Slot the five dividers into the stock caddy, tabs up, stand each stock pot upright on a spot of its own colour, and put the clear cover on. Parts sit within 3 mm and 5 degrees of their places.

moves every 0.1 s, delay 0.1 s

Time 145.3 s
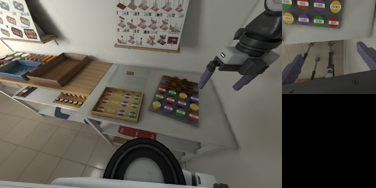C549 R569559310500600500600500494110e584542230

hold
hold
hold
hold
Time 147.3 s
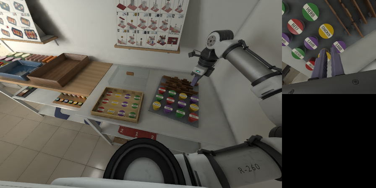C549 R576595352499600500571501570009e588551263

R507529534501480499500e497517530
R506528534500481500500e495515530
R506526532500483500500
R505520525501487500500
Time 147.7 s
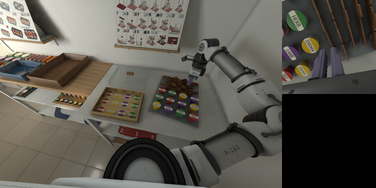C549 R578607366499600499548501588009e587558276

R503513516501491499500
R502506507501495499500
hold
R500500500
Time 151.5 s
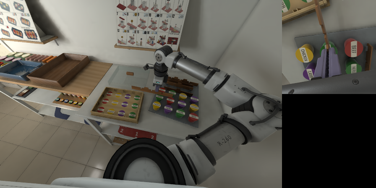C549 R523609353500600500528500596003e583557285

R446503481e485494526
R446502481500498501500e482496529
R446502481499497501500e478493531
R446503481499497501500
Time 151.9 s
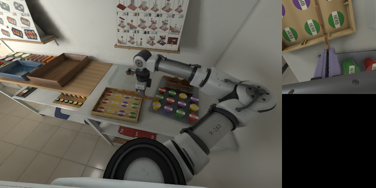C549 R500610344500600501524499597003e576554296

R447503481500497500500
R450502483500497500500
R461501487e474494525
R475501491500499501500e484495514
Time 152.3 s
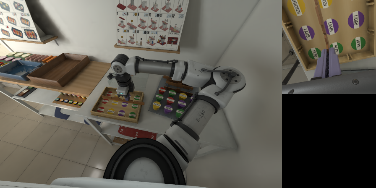C549 R478611336501600500520500598003e564551311

R488500496
hold
R500500500
hold
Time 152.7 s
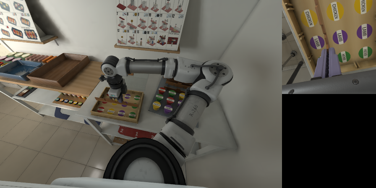C549 R471611334500600500519500598003e559550315

hold
R500502500500500499500
R501505499499499498500
R501506499499499497500
R501506499
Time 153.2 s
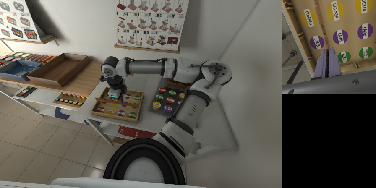C549 R472612334501600499519500598003e559550315

R500505500500500499500
R500505500
R500505500
R499504500
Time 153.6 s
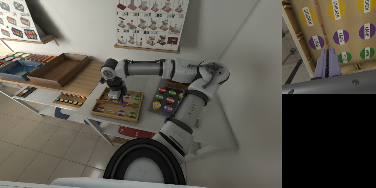C549 R472615334503600499518500598003e558551316

R498502500
R498503500
R499504500501500501500
R500505500501500502500
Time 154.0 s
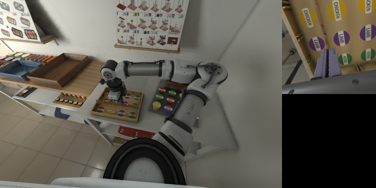C549 R471616334503600499518500598003e558552317

R500506500500500502500
R500506500500500502500
R501506500
R501506500500500501500
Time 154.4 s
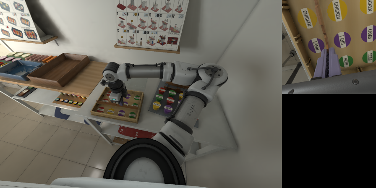C549 R471618334500600500518500598003e559554316

R500506500
R500506500e500499500
R500506500
R500505500
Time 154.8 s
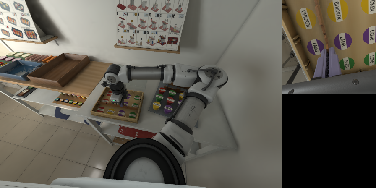C549 R471621333500600500518500598003e560555316

R500505500
R501505500
hold
hold
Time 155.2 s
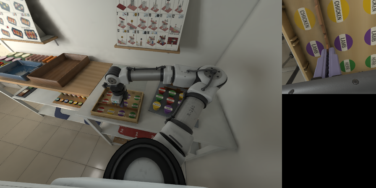C549 R471623334499600500518500598003e560556316

R500500500
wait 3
R500500500500500500510
R500500500500500500507
hold
hold
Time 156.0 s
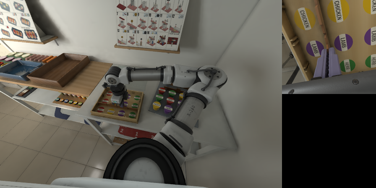C549 R471623334499600500518500598008e560556316

R500498500
R500491500
R505484502
R517477508500501500500
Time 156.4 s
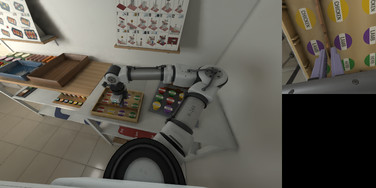C549 R472621334499600500518500598010e560555316

R531477516500502500500
R542486522500502500500e526498472
R548495525500502500500e526503471
R550500526500503499500e525506472
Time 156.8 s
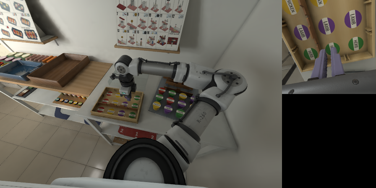C549 R485613341499600500521500598010e568553308

R551500526e520507475
R551500526500502500500e517506477
R550500526500503500500e514506480
R550500527e511504483
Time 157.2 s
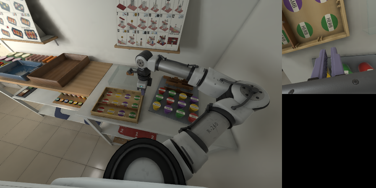C549 R507613352499600499524501597010e577556297

R550500527501502499500e509505486
R551499526501503499500e507505489
R550500526500503500500e505504492
R550500527500503500500e503502495
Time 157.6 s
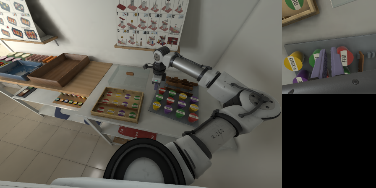C549 R528613363500600500528500596010e581559291

R550499527
R550499526501502499500
R550500526501503499500
R550500527e496502508
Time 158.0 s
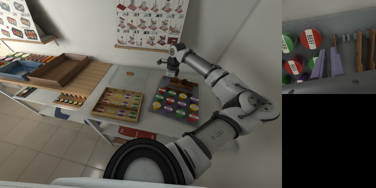C549 R549613374499600500531500595010e582561290

R549500527500502500500e493500513
R549499527500503500500e491501516
R549499527501503500500e489503520
R548499526501502499500e486503523
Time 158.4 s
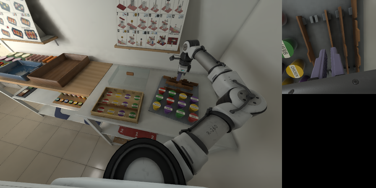C549 R571614385499600499535501594010e579562295

R544499524501502499500e483501526
R532499518
R520499512
R508500506
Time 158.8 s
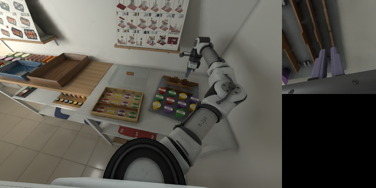C549 R588613394499600500537501593010e572562306

R502500503
hold
hold
R499500500500501500500
hold
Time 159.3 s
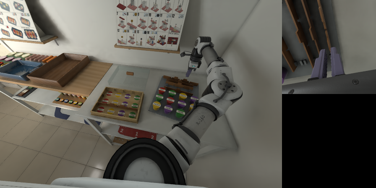C549 R588613395500600500537500593010e571563307

R500504500
R500510500
R500516500
R500520500
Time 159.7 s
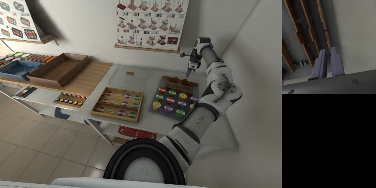C549 R588615395500600500538500593010e571564306

R501519500
R501515500
R500508500
hold
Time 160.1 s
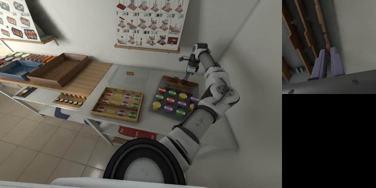C549 R588622395500600500537500593010e572568306

R500500500
R500500500500500500490
hold
hold
hold
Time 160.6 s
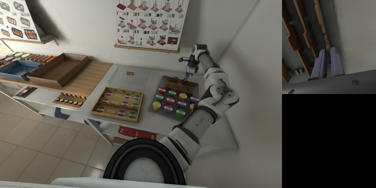C549 R588623395500600500538500593005e572568306

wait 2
R500498500
R500490500
R499479499
R497465499e497481499
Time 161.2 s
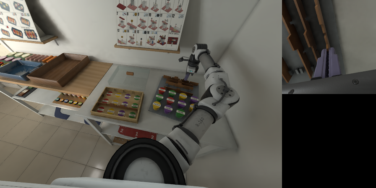C549 R588622395500600500538500593003e572567306

R490459496500499500500e499477495
R473471489e507482486
R457489483500498500500e514491479
R449499480499497500500e513496480
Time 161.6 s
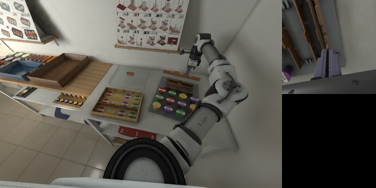C549 R583608393500600500537500593003e573560304

R447501480499497501500e510498484
R447503480499497501500e508500486
R447503480e505498491
R447503480500498501500e503498494
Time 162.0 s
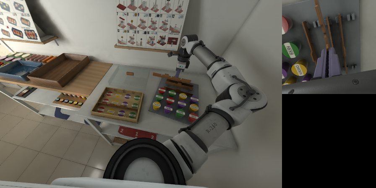C549 R562608384500600500533500594003e578559296

R447502480500497501500e501499498
R447503480499497501500e499499501
R447503480499497500500e497498504
R447502480500497500500e495497507
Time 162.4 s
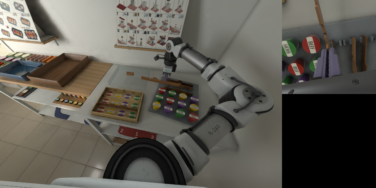C549 R540609376500600500530500596003e578557295

R447502480500497501500e494497509
R448502480500497501500e492498512
R448502480e489497515
R448502480499498500500e486496518
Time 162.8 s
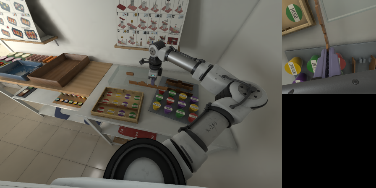C549 R518610367500600500526500597003e576556298

R448502480499497500500e484496520
R448502480500497501500e482496521
R448502480500497501500e480496522
R450502481e476496524
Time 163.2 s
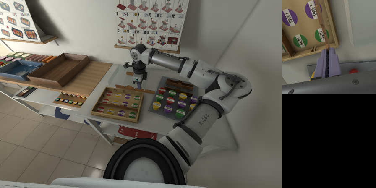C549 R496610359500600500522500598003e569554306

R455502483500498500500e476495522
R466502487500498500500
R479501492
R491500497
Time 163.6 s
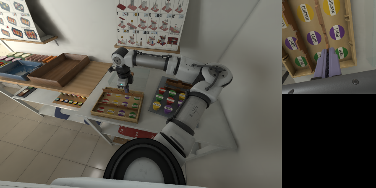C549 R477611351500600500519500598003e560552315

hold
R500500500
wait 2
R501503500500500499500
R501505500500500498500
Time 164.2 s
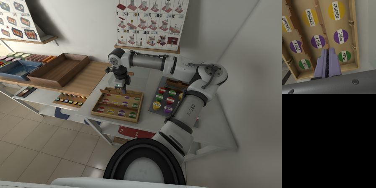C549 R475611351500600500519500598003e558552317

R500506501499500497500
R500505501
R500506500500500498500
R501506500
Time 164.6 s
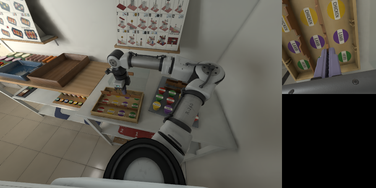C549 R475613351503600499519500598003e557553318

R500505500
R500504500
R499504500
R498503501
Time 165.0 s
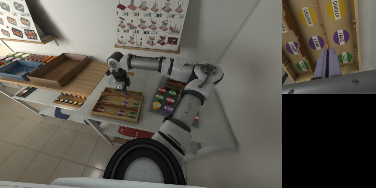C549 R475616351504600499519500598003e556553318

R498503501500500501500
R500504500500500502500
R500506500
R500506500501500502500
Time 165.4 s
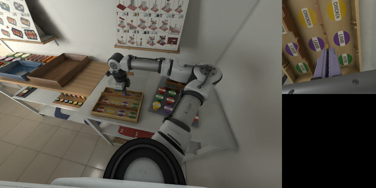C549 R474617351503600499519500598003e557555318

R500506500
R500506500500500502500
R500506500e502501499
R500506500
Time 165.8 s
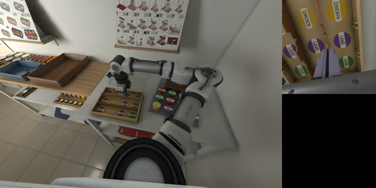C549 R475619351500600500519500598003e558557318

R501505500
R501505500
R500506500
R500506500
